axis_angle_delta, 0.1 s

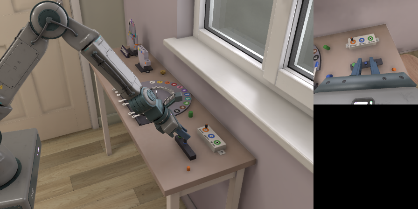R 690 39 74, 65 4 -76, 6 -100 -1, 23. Camera 419 -785 772, 17 82 -55, 98 -22 -3

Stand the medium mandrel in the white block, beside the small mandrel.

position: 0.0 0.1 -1.3
